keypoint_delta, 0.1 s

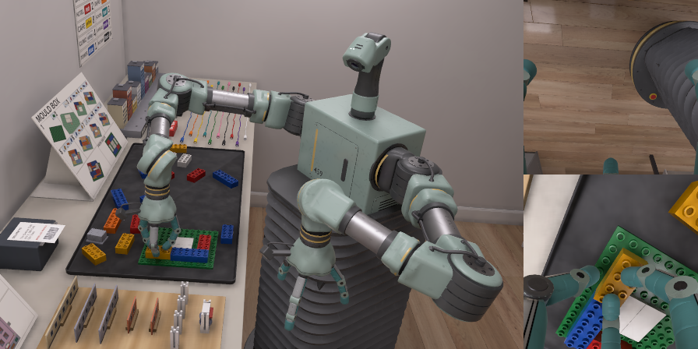R -206 795 1032, 0 100 -8, 2 8 100, 24, tips 0 -21 147, 17 10 146, -17 10 146. L 144 710 782, 0 100 0, -55 0 83, 142, tips 0 82 147, 71 -41 147, -71 -41 147. Base. Camera 843, 4 48 88, 100 -8 0

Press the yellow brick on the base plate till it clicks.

R500505499500499496500500505t500499500i502501501m498501501 L500500500 B500500500
